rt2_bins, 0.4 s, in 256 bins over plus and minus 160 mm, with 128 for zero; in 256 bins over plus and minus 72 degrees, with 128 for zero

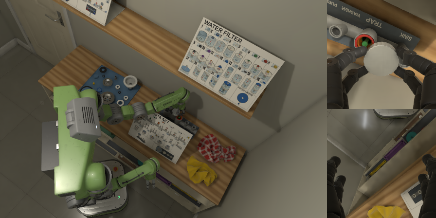R 362 -140 160, 0 0 -100, 0 100 0, 126, tips 18 -74 147, 18 74 147, -18 74 147, -18 -74 147. L 646 292 156, -1 1 -100, -92 39 2, 43, tips 19 29 146, 18 -30 146, -18 -29 146, -18 30 146. Base. Camera 199 -472 1775, 19 43 -88, 97 -20 12

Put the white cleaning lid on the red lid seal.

0 128 128 128 128 128 128 0 128 128 128 128 128 128 128 128 128 128 128 128 149 112 106 128 128 129 198 128 128 128 129 128 128 129 127 128 129 129 129 128 128 128
